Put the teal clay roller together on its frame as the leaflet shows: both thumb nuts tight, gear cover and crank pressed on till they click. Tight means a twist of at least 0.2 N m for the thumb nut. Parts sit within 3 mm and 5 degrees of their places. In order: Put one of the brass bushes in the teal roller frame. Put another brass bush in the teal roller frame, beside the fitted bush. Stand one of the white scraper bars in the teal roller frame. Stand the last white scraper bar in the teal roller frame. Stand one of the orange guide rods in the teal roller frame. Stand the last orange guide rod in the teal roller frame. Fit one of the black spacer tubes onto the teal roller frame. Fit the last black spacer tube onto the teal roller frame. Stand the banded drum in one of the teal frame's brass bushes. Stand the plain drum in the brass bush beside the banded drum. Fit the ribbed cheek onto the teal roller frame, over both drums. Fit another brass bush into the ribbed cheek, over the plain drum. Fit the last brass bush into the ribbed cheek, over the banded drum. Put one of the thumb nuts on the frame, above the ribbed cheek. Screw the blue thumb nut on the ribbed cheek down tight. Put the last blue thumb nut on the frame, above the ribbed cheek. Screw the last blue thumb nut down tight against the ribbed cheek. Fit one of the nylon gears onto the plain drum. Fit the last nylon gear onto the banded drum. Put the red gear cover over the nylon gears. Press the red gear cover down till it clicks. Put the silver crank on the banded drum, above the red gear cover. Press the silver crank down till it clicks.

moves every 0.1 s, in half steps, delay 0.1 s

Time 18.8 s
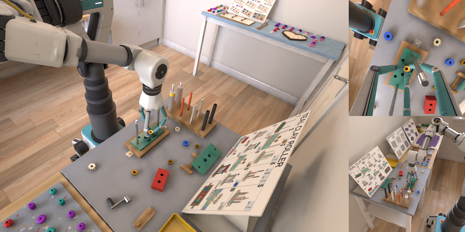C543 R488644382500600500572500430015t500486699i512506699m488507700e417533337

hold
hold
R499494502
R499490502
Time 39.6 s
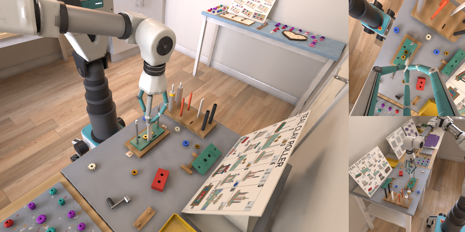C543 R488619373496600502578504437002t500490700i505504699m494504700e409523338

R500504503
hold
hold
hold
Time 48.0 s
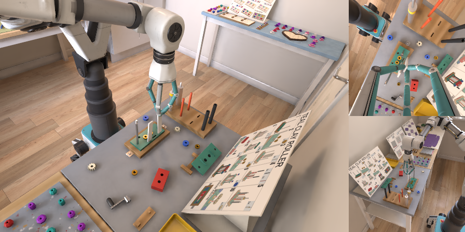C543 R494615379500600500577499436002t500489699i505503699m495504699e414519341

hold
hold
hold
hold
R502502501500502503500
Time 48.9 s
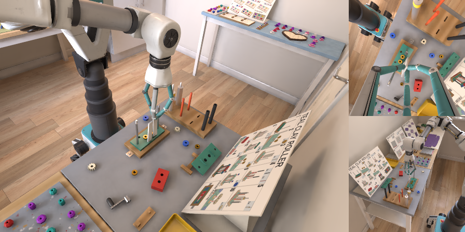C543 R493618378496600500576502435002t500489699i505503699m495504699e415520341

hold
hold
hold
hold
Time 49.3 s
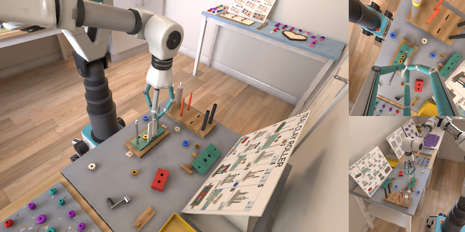C543 R493619378495600499576503434002t500489699i505503699m495504699e416520341

R500498503
R500500503
R500502503
R500504503
R500504503
R500506503
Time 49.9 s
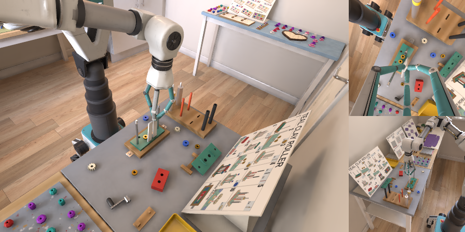C543 R493619378495600499576503435002t500489699i505503699m495504699e416521341

R500506503
hold
hold
hold
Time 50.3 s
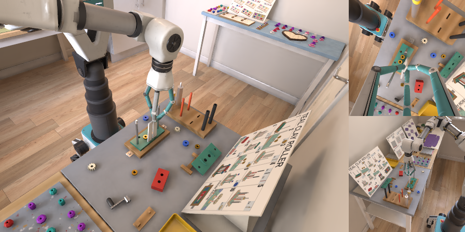C543 R493620378495600499576503434002t500489699i505503699m495504699e417521341

R497504503
R497508503
hold
R500504503500498497500
R500500503
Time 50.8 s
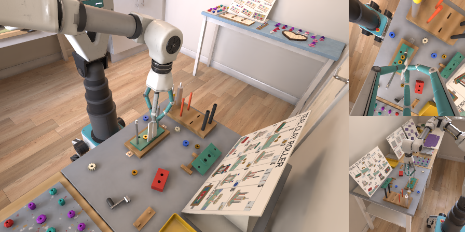C543 R493622378496600499576503434002t500489699i505503699m495504699e417522341

hold
R499498502500500500500
R500498503
Rt500502500i497498499m503498499
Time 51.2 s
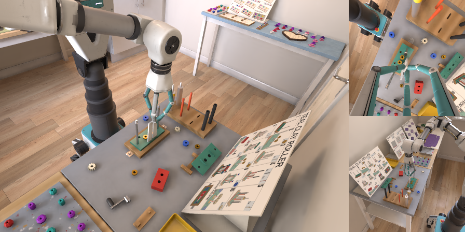C543 R493622378497600499576502435002t500489699i505503699m495504699e416522341

Rt500501500i500500501m500500501
Rt500499500i501501500m499500500
Rt500498499i501501499m499501499
Rt500498499i502501499m498501499
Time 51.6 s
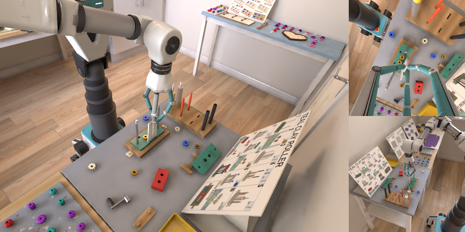C543 R493622378496600499576502435005t500488700i506504700m494504700e416522341

Rt500497500i503501500m497501500
Rt500496500i507503500m493503500
Rt500498500
Ri505502500m496502500
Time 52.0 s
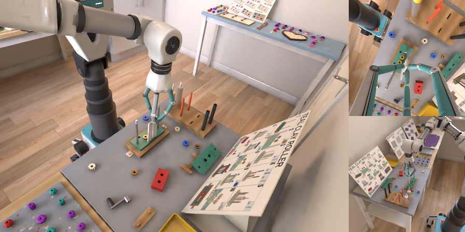C543 R493622378496600499576502435015t500483699i511506699m489507699e416522341

hold
R500482503t500500501
R500456503
R507434513500504500500e496468512
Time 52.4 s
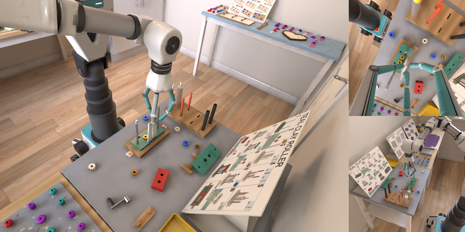C543 R493621378496600499576502435019t500483700i514508699m487508699e416521341

R520424532500512500500e512458523
R540436558498524499500
R562458582498534499500
R576486600500540497500
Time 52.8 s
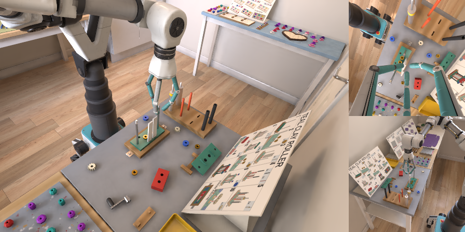C543 R497609384497600499570502429019t500483700i514508699m487508699e422514346

R581508607500544497500e596488563
R579522608501544496500e596496565
R576534606501544496500e592502567
R566538590501536496500
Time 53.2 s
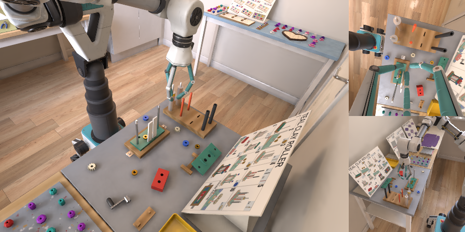C543 R513612403498600500546501411019t500483700i514508699m487508699e439512358

R547540566501526496500
R528530538500516497500
R510516519
hold
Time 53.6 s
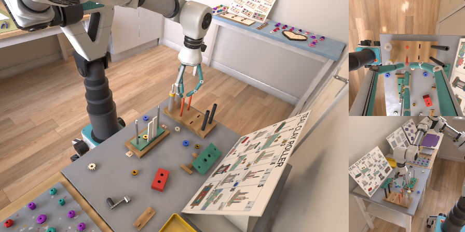C543 R519617412499600500535500406019t500483700i514508699m487508699e447515364

hold
hold
R499516502t500499500i501501501m498501501
R499532502
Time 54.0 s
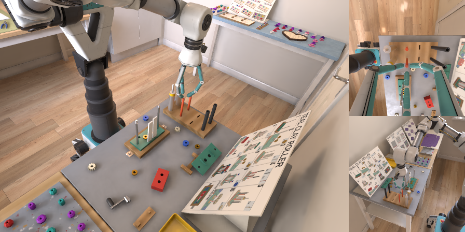C543 R520618412500600500535500406019t500483700i514508699m487508699e447515364

R497538503m499501500
R500530503500500497500
R499516504
hold
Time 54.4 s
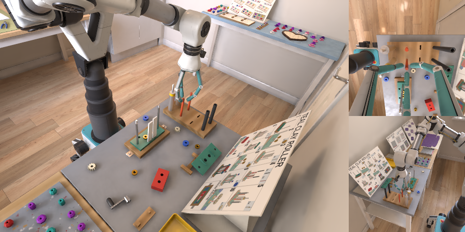C543 R519624412500600500535500406022t500482700i515509700m485509699e448518364

hold
R499500502
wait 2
R500498503
Rt500504499i497498499m502499500
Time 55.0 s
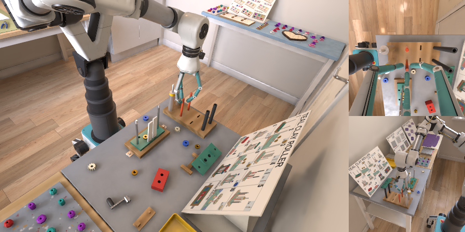C543 R519624412501600500535500406022t500483700i515509700m485509699e448518363

Rt500506499i495497499m504498500
Ri495497500m504498500
Rt500504500i496498500m504498500
Rt500504500i496498500m504497500
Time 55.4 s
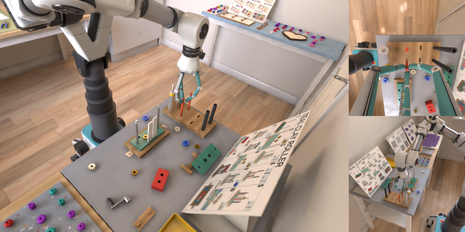C543 R519624412501600500535500406010t500489699i510506699m489507699e448518363

Ri496498500m504497500
Rt500499500i499500500m500499500
Rt500503499i495497498m505497498
R500496503t500505498i493496497m507496497
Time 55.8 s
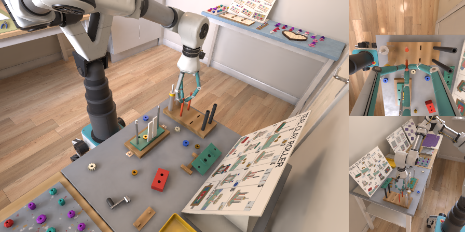C543 R519624412501600500535500406008t500490699i508505700m491505700e448518363

R500482503t500506498
R500464503
R499448502
R492440501e482472500
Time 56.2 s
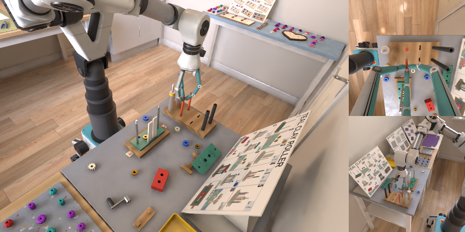C543 R519620412501600500535500406006t500491699i508504699m491505699e447516363

R468446492e466470488
R438458478e443470469
R409468462e419474450
R392474449e401478441
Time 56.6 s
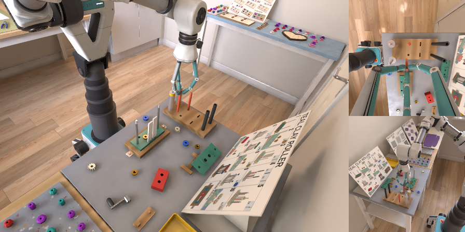C543 R511612408501600500535500406006t500491699i508504699m491505699e438510359

R387480436e390486436
R388486425500500503500e383492438
R397494414
R406500406
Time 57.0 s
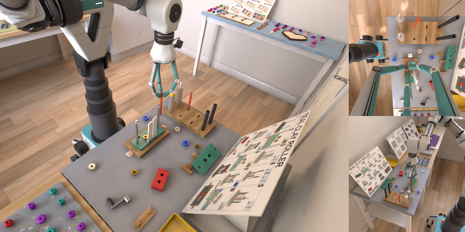C543 R492609395501600500535500406006t500491699i508504699m491505699e418508348

R417512402
R430522402e397534455
R450534426
R471540456
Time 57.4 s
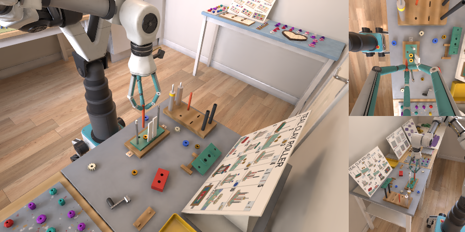C543 R479613379501600501535501406006t500491699i508504699m491505699e400513340

R488530483
hold
hold
hold
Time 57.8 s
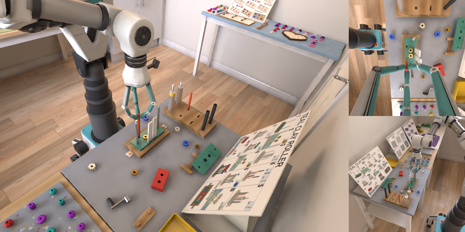C543 R477617376500600500535500406006t500491699i508504699m491505699e399516339

R499504504497500500500
R499510504496498499500
R499510504
R499508504497500497500
R500504503
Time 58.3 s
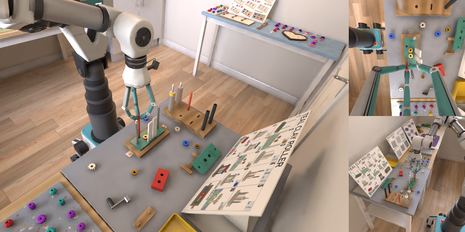C543 R477619376501600499536498407006t500491699i508504699m491505699e400516339

R500504503
R500504503500500500500
R500506503
hold
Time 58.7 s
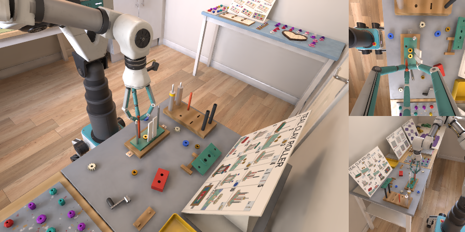C543 R478620376501600498535498406006t500491699i508504699m491505699e400517339

hold
hold
R497496503
R497490503
hold
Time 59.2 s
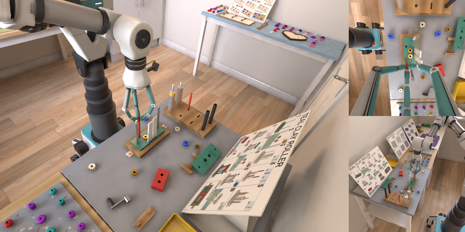C543 R477620376501600498535498406006t500491699i508504699m491505699e399517338

R500492503
hold
R500496503
hold
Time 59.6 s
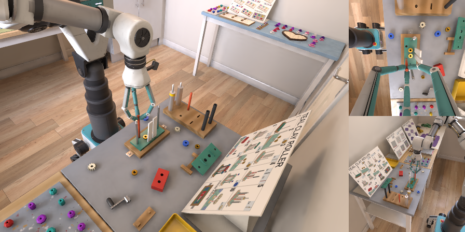C543 R477619376501600498535498406006t500491699i508504699m491505699e399516339

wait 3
R500500503
R500502503
R500504503t500504499i494495497m507496497
R500504503
R500506503
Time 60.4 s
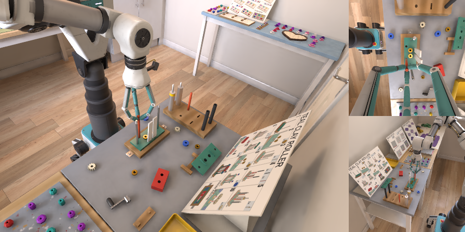C543 R477619376501600498535498406006t500491699i508504699m491505699e400517338

R500506503
hold
Ri494497498m506496498
hold
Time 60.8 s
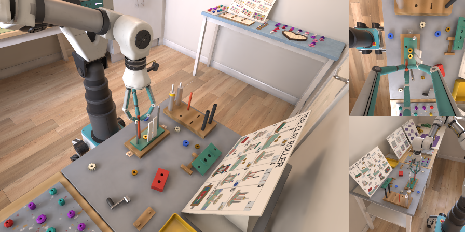C543 R477620376501600498535498406006t500490699i508503699m492505699e400517338

R497504503
hold
hold
R500496503
R500488503
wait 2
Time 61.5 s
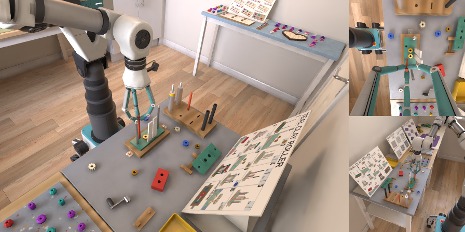C543 R478619376501600498535498406006t500490699i508504699m491505699e399517338

hold
hold
R499498502502500501500
R499498502503502503500
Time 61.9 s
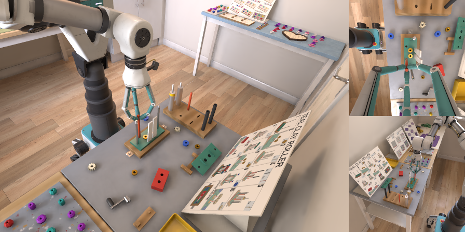C543 R477619376501600499535498406006t500490699i508504699m491505699e399517338

R500500500t500505498m506495497
R502502501
R500504503e500498500
R500504503
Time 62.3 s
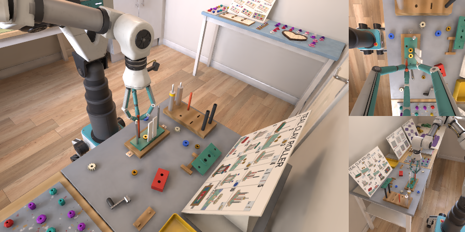C543 R477619376500600500535500406006t500490699i508504699m491505699e400517338

R500504503
R500506503
hold
hold
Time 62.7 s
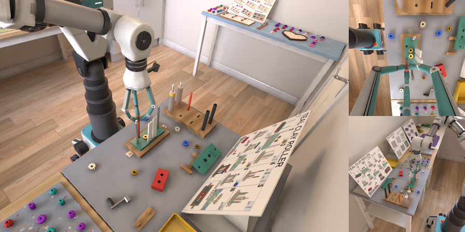C543 R477620376500600500535500406006t500490699i508504699m491505698e400516338

hold
R499496504
R499490504
R500488503
R500490503
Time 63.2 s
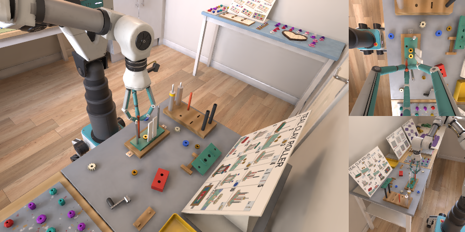C543 R477619376500600500535500406006t500490699i508504699m491505699e400516339

hold
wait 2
R499498502
R499500502498498499500
R499502502
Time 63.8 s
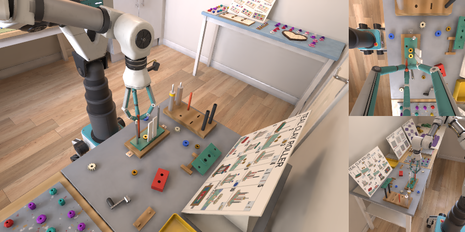C543 R477619376500600500535500406006t500490699i508504699m491505699e399516339

R500504503
R500504503
R500504503
R499504504
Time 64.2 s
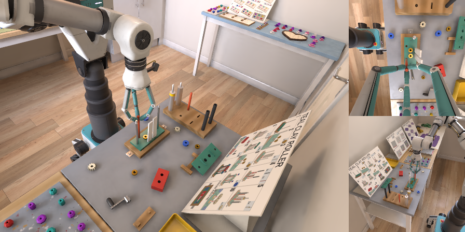C543 R477620376501600499535499406006t500490699i508504699m491505699e400517338

R499506504m505495499
hold
hold
hold
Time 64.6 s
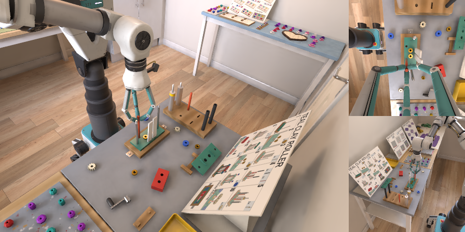C543 R477621376501600499535499406006t500491699i508504699m491504699e400517338

hold
R499496502
R497490503i495497498m507496497
R500488503
hold
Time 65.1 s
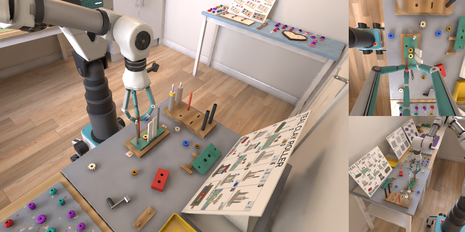C543 R477620376501600499535499406006t500491699i508504699m491504699e399517338

R500494503
hold
hold
R499498504501500498500
R499500504m507497497
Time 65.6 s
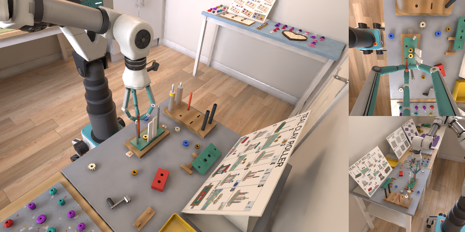C543 R477619376501600499535499406006t500491699i508504699m491504699e399516338

R499502504
R500504503
R500504503
R500504503
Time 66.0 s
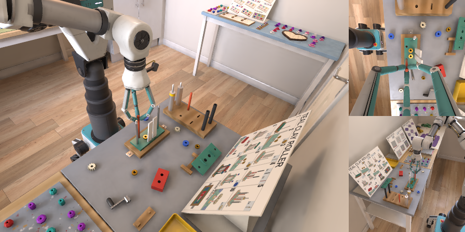C543 R477620376501600500535500406006t500491699i508504699m491505699e399517338

R500504503
R499506504
hold
hold
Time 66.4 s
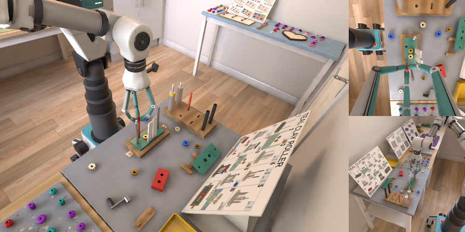C543 R477621376501600500535499406006t500491698i508504699m491504699e399517338

hold
R499496502
R499490502
R500488503
hold
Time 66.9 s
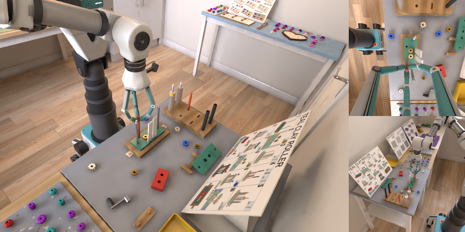C543 R477620376501600500535500406006t500491698i508504699m491505699e399517338

hold
hold
R499498502
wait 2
R499500502501502498500
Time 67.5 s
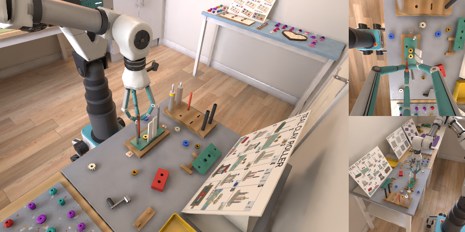C543 R477620376501600500535500406006t500491698i508504699m491505699e399517338

R497502503
R497504503
R499504504
R500504503i494498498m508497498
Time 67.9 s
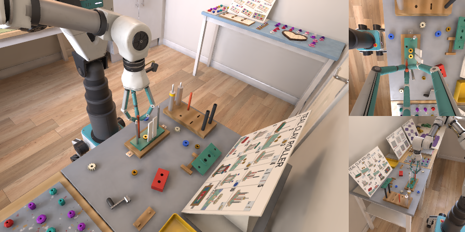C543 R477620376502600501534500406006t500491698i508504699m491505699e398518338

R500504503
R500504503
R500504503
hold
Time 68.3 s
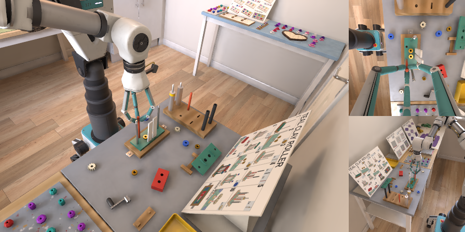C543 R477621376502600501534500406006t500491698i508504699m492505699e398518337

hold
hold
R499504504
R499508504
hold
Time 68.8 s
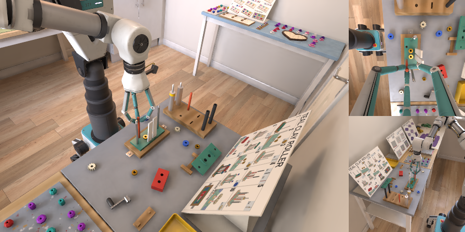C543 R477623376502600501535500406006t500491698i508504699m492505699e399519337

hold
R500500503
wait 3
Rt500503500i495498499m505497498
Rt500501500i498499500m502499500
Rt500499500i501500500m499500500
Ri501501500m499501500
Rt500498500i502501500m498501500
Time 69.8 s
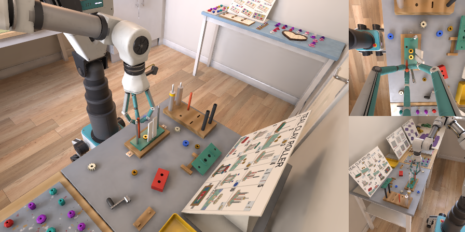C543 R477623376502600501535500406009t500490699i510505699m490506700e399519337

Rt500497500i502501500m498501500
Rt500496500i503502500m496502500
Rt500497500i503502500
Rt500497501i502502500
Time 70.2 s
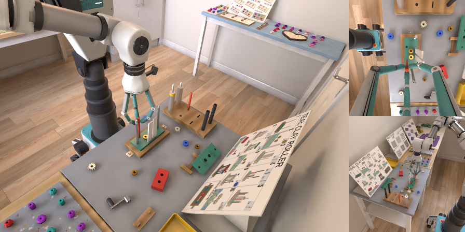C543 R477623376502600501535500406015t500486699i512506700m487508700e399519337

hold
R499494502
R499472502e488484506
R500446503
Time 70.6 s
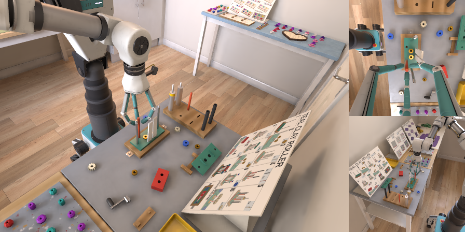C543 R477623376502600501535500406019t500484700i514508700m486508700e398519337

R504428508498500499500
R511424514
R533438535500506500500
R560456556500512503500
